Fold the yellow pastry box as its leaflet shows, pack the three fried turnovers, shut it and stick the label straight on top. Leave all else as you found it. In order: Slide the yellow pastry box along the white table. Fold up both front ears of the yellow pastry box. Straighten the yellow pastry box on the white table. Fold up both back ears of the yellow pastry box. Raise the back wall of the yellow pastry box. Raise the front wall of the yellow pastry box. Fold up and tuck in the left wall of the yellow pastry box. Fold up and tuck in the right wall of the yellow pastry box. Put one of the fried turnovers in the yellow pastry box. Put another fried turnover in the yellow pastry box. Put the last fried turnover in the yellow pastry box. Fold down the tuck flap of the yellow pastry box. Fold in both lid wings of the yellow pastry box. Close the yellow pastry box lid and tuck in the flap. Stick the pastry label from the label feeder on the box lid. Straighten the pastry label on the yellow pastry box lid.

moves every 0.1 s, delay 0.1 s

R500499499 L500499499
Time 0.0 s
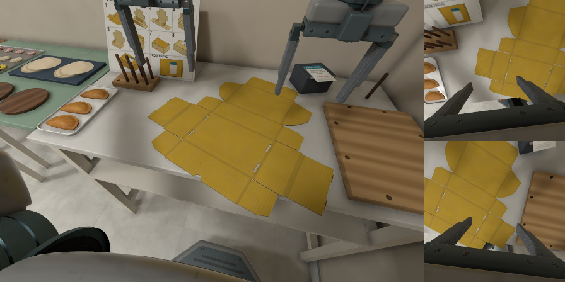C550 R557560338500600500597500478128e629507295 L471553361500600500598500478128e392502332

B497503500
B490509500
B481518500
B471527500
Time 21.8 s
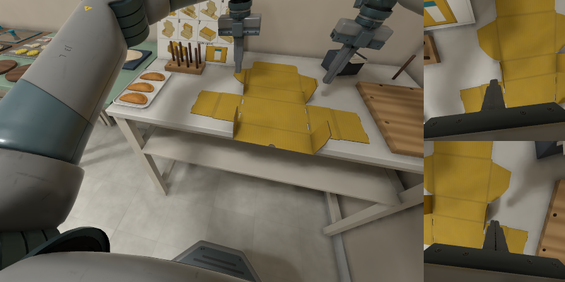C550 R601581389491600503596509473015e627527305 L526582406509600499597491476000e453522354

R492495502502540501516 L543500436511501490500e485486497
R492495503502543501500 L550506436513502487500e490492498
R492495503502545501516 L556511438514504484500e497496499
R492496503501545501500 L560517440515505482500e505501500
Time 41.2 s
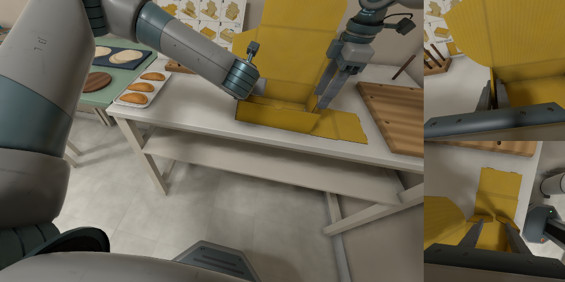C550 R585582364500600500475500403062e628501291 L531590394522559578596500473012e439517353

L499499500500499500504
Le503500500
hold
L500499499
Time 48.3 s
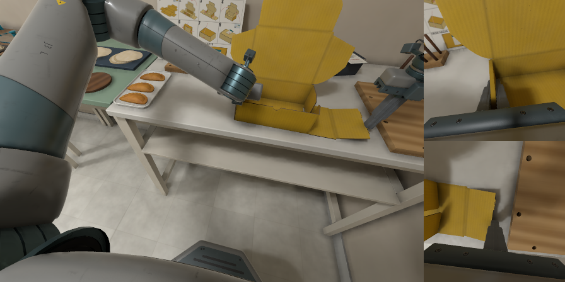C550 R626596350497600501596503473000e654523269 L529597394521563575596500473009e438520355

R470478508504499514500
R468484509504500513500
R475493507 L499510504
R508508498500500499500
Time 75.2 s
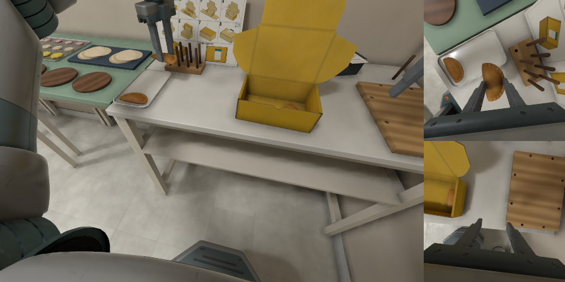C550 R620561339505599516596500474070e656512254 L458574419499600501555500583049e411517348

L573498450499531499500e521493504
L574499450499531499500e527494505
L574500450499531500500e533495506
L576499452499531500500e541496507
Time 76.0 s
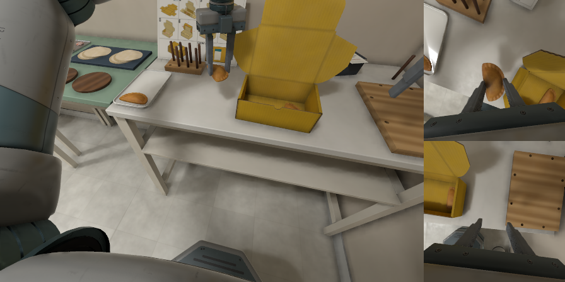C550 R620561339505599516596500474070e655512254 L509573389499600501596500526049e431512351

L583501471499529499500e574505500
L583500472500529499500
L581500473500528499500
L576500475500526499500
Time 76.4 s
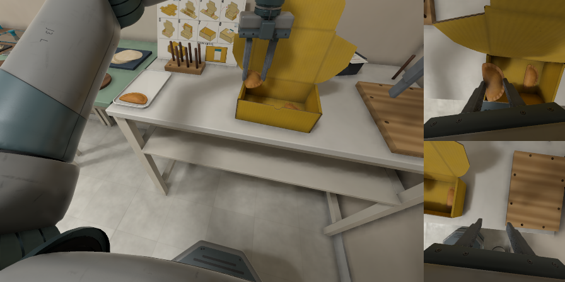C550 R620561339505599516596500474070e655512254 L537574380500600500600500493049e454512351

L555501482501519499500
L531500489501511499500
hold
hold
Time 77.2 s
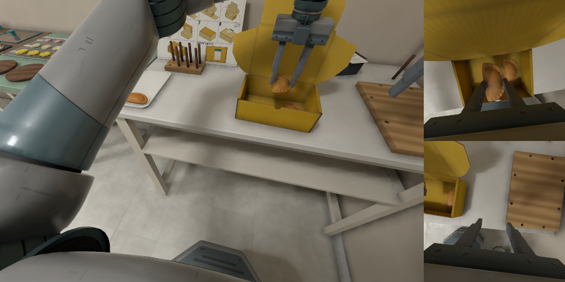C550 R620561339505599516596500474070e655512254 L556574374500600500596500472049e474515348

L499507499e503502500
L499522498
L499535498
L498542499
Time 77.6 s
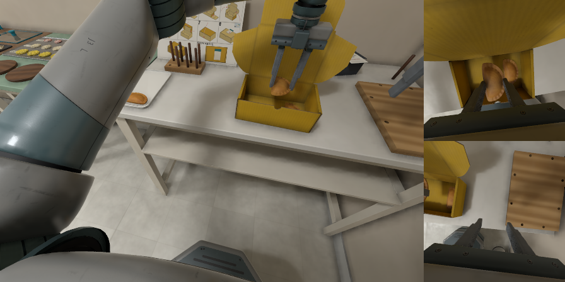C550 R620561339504599516596500474070e655512254 L556578374500600500596500472049e474516348

L499543499
L499544499
L499540498e502523506
L499532499e502517504
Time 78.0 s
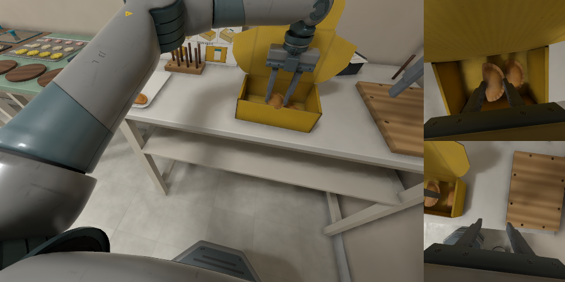C550 R620561339504599516596500474070e655512254 L556593374500600500596500472049e473524351

L499521499
L499511499
L498504499
hold
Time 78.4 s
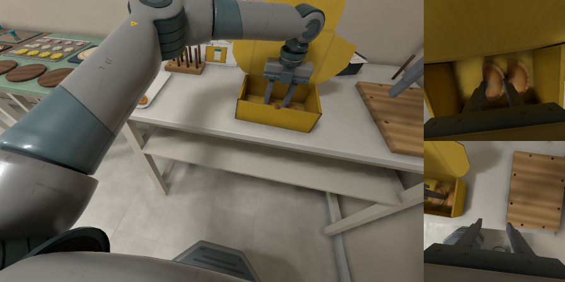C550 R620561339504599516596500474070e655512254 L556601374500600500596500472049e473528352

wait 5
L498498500
hold
hold
hold
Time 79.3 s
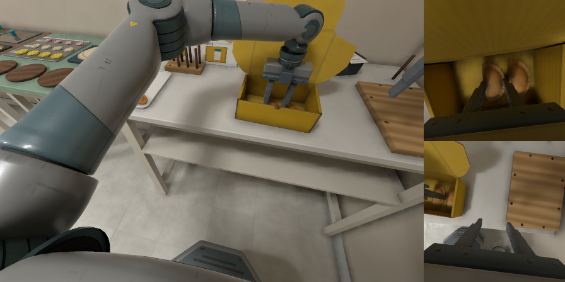C550 R620561339504599516596500474070e655512254 L555601374500600500596500472049e473528352

L499499499500500500510
hold
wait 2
L499496499
L499485499
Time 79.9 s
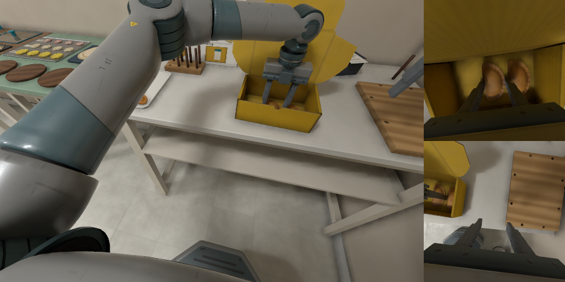C550 R620561339504599516596500474070e655512254 L556601374500600500596500472059e473528352

L499469499
L499448499
L496433499500499500500e504467489
L484434501500494500500e493465491
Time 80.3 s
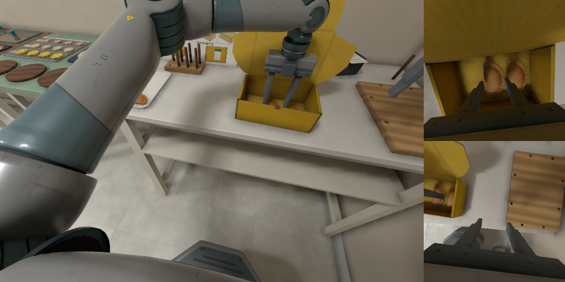C550 R620561339504599516596500474070e655512254 L556593374500600500596500472059e473524351

L468445503500488500503e476469496
L445465507500479500500e452477503
L426481510500472500500e433484507
L414492511500467500500e421489506
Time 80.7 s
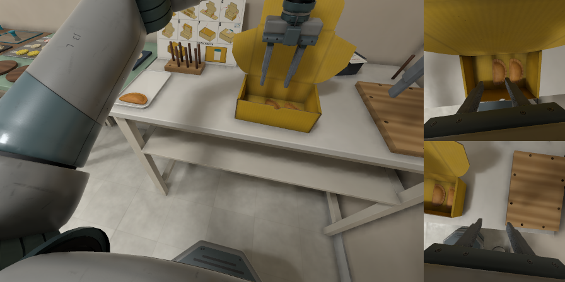C550 R620561339504599517596500474070e655512254 L547574375500600501599500483062e465513349

L411496510499465500503e420493503
L411497510499465500500e421496498
L411498510499465500500e423497493
L410498511499465501500e425500489
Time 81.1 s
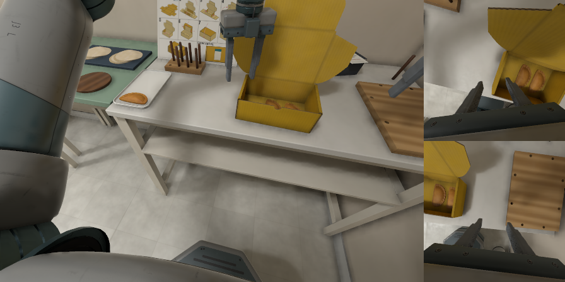C550 R620561339504599516596500474070e655512254 L519572379501600501597499522065e438509350

L410497511500464501504e428500485
L410498511500464501500e430502481
L410497511500465500500e433503478
L410498510499465500500e437506476
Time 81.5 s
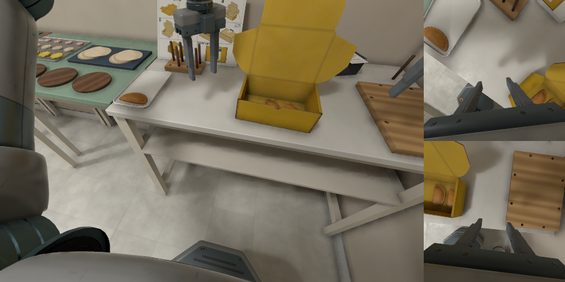C550 R620561339504599516596500474070e655512254 L489571383500600501580499560069e412509345

L411497510499465500503e441508475
L417499510500465501500e448509475
L423502509500467501500e455510477
L431509508500474501500e462513480
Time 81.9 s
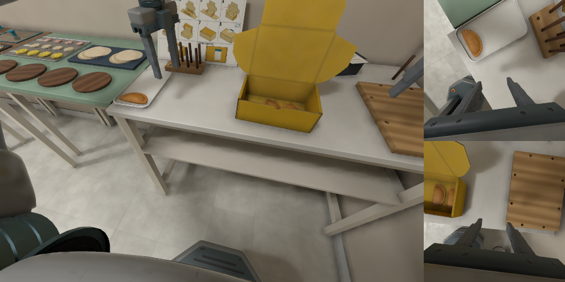C550 R620561339504599516596500474070e656512254 L460571387501600500550499587072e391511336

L438515507500484501500
L446523506500492501500
L452529505
L458532505
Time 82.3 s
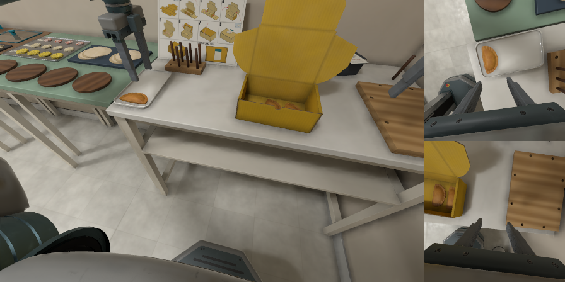C550 R620561339504599516596500474070e656512254 L438575389500600500528500596072e378516329

L464531504
L475523502
L486512501
L495504500
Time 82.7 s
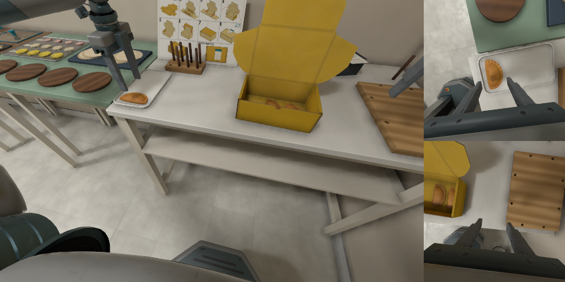C550 R620561339505599516596500474070e656512254 L426586391500600500527500596072e371523326

hold
hold
hold
hold
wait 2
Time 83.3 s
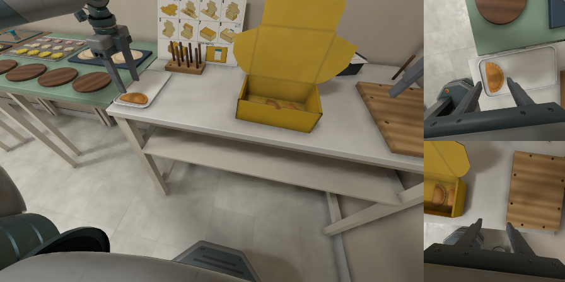C550 R620561339505599516596500474070e656512254 L424587391500600500527500596072e371524326

L501499498
hold
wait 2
L501515500500500500497e502503503
L503531501500500500496e502509505
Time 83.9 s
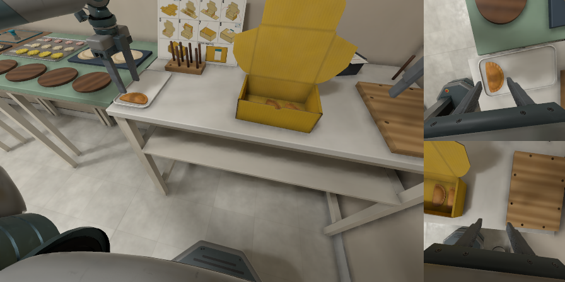C550 R620561339505599516596500474070e656512254 L425587391499600500527500596072e370524326

L503538501e502512506
L501533501500500500497
L500522500
L499512498501500499497
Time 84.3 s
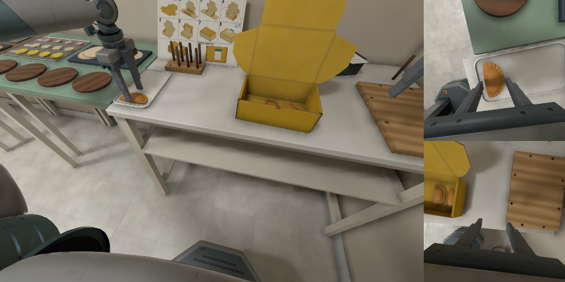C550 R620561339505599516596500474070e656512254 L426597392499600500527500596065e371527327

hold
L500501498500500500497
hold
L501499500500500500497
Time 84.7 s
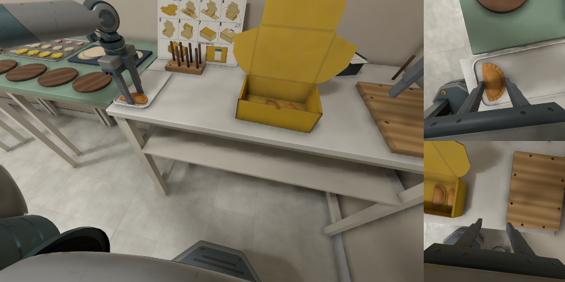C550 R620561339505599516596500474070e656512254 L425601392500600500527500596059e370529327

hold
L500498499500500500497
hold
L500499499500501500497
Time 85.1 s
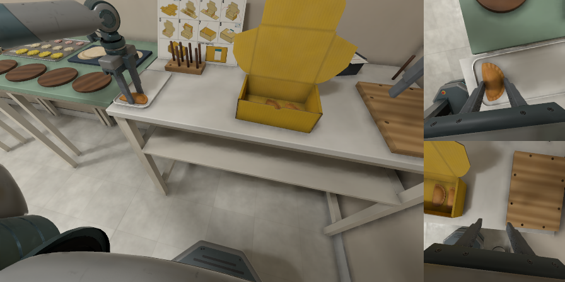C550 R620561339505599516596500474070e656512254 L425601392500600500527500596053e370529327

hold
L500499499500500500497
hold
hold
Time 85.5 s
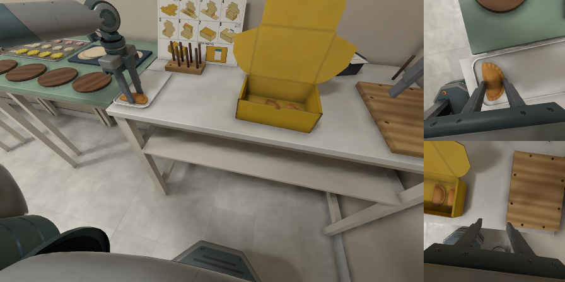C550 R620561339505599516596500474070e656512254 L426601392500600500528500596049e370529327

hold
L502484499501501500500
L506468498501502500500
L517451497500508500500
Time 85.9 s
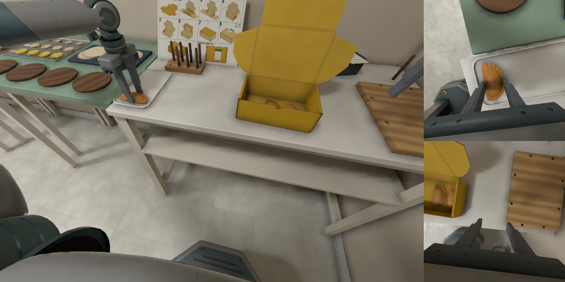C550 R620561339505599516596500474070e656512254 L426599392500600500528500596049e370528327

L528444494500514500500e519474508
L541445493500519500500e527469512
L550451492500522500500
L560464492500526500500
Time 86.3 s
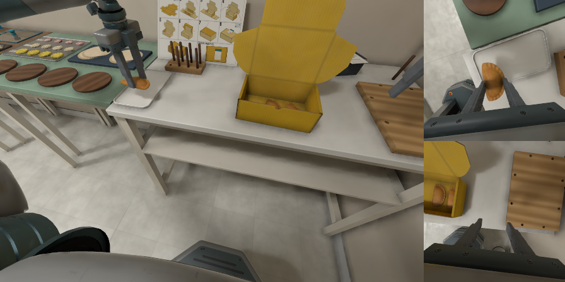C550 R620561339505599516596500474070e656512254 L436581390500600500543500590049e375521328

L569477491500529500500
L576489490500531500500
L581496490500532500500e556489529
L583498489500532500500e560490528
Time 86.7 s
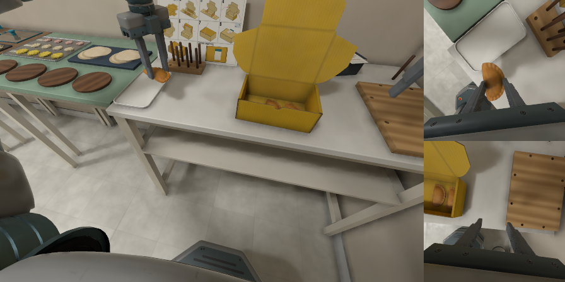C550 R620561339505599516596500474070e656512254 L459574388499600501570500571049e388514336

L583500489500532500500e563492526
L583500489500532499500e565496524
L583500489500532499500e568499522
L583500489500532499500e570502520
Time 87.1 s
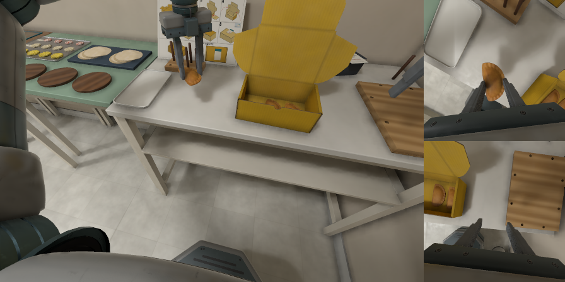C550 R620561339505599516596500474070e655512254 L486574385499600500591500541049e408510345

L583500489500532499500e573503516
L582500490500532499500e575506513
L582500489500532499500e577506508
L580500490500531499500e578508504
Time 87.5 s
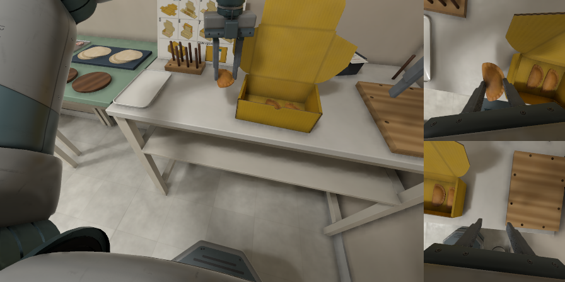C550 R620561339505599516596500474070e655512254 L514574382500600500600500504049e432511350

L575500490500529499500e574508499
L554500492501521499500
L530499495501512499500
L510499498
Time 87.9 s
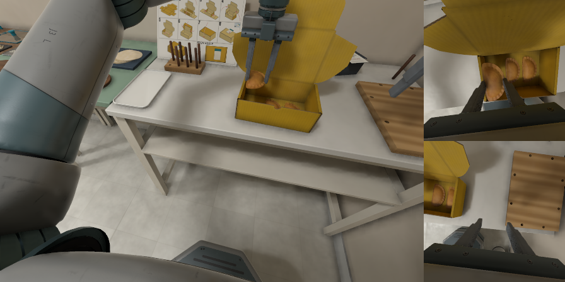C550 R620561339504599516596500474070e655512254 L537574379500600500597500474049e456512351

hold
hold
hold
hold
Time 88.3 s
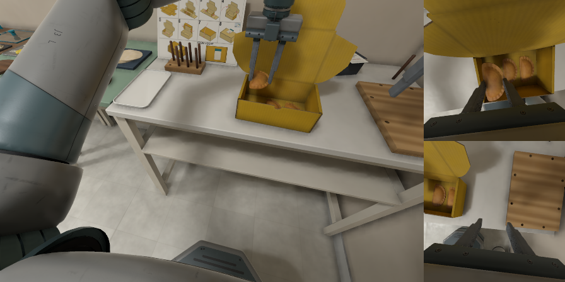C550 R620561339505599516596500474070e655512254 L539574379500600500596500472049e459513350

L499515499
L498530499
L497542499
L498544500500500500500
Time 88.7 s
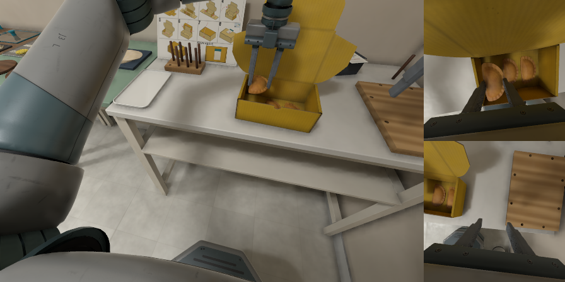C550 R620561339504599516596500474070e655512254 L539580379500600500596500472049e458515352

L498543499e499522507
L499542499
L499535499
L499528499
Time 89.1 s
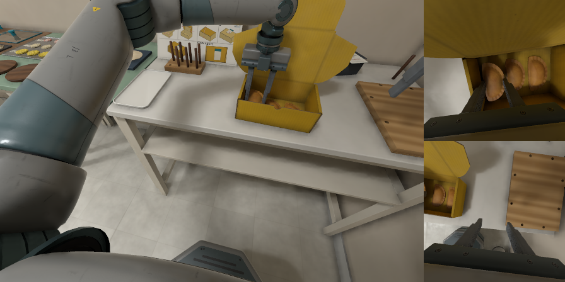C550 R620561339504599516596500474070e655512254 L539595379500600500596500472049e457523354

L499516499
hold
hold
hold
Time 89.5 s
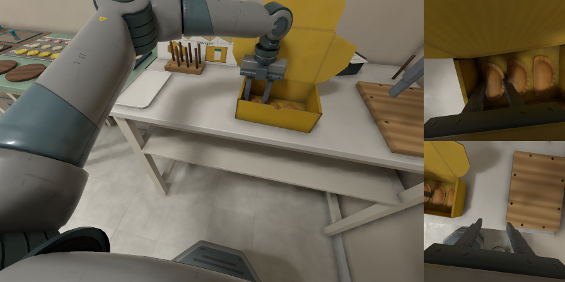C550 R620561339504599516596500474070e655512254 L539601379500600500596500472049e457527355

hold
hold
L498499499
hold
hold
L498499500
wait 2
R488477516504512502497 L499498499500500500511
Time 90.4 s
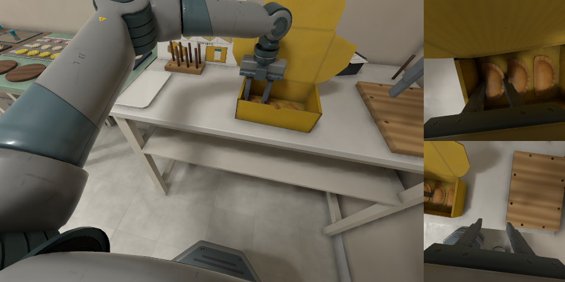C550 R620561339504599516596500474070e655512254 L539601379500600500596500472049e457527355

R477456533507524504500 L499496499
R468438547509532506500 L499484499
R464434551510535507496e461458539 L498469500
R465433551510536507500e456457538 L499448499
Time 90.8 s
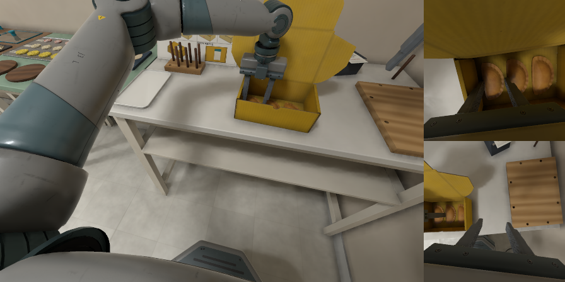C550 R613548350505597522586507450063e650505260 L539599379500600500596500472059e457526355

R466435551511536507500e452458537 L499435498500502500500
R465443552510536507500 L498438498501508498500
R462453555510536508500 L495453499502517497504
R459468560509537509500 L490471502503529494500e480493500
